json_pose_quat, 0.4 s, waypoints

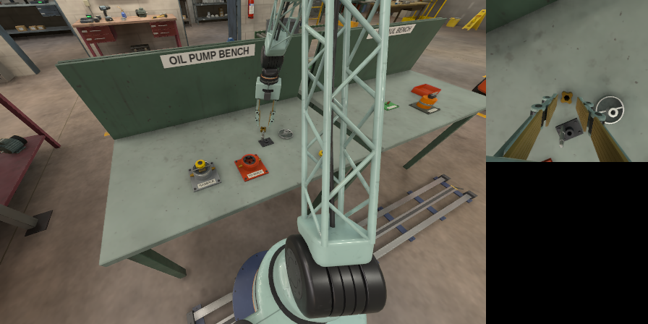R 741 -258 65, 0 0 -100, -52 -85 0, 51. Base. Camera 51 179 636, 60 -26 -76, -40 -92 0
{"arm": {"position": [0.741, -0.258, 0.065], "rotation": [0.001, 0.963, -0.269, -0.001], "gripper": 0.051}, "base": [0.000, 0.000, 0.000]}

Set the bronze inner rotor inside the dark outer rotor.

{"arm": {"position": [0.745, -0.258, 0.038], "rotation": [0.001, 0.962, -0.274, 0.000]}}
